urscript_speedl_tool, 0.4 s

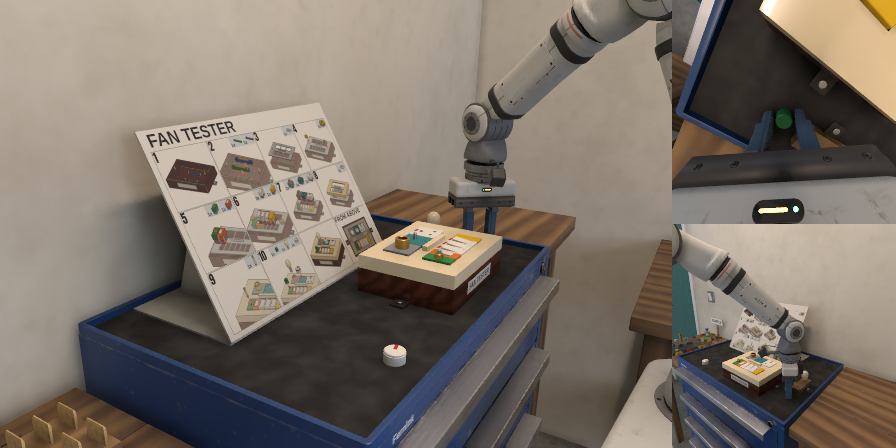R 267 372 1057, 0 100 0, -99 0 -12, 27. Camera 389, 0 30 95, 100 -1 0

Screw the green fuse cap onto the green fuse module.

speedl(in_tool([-0.001, 0.001, 0.000, 0.00, 0.00, 0.00]), a=5)
rq_move(229)
